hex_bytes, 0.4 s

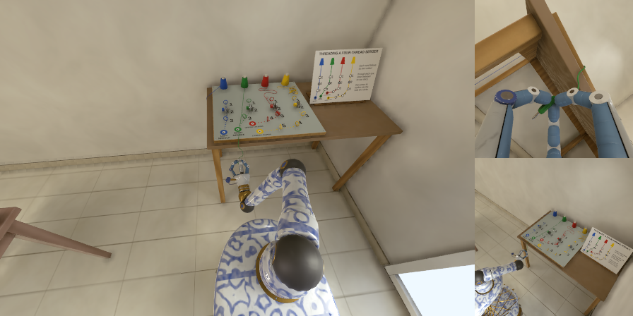R 6 752 588, -18 -32 93, 88 -47 1, 8, tips 0 -13 132, 8 5 130, -11 6 132. Base. Head -6 51. Camera 1429, 0 78 62, 100 0 0

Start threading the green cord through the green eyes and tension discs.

ACD9907D890A5D8801F5180080080081080380C800800800800800800800800
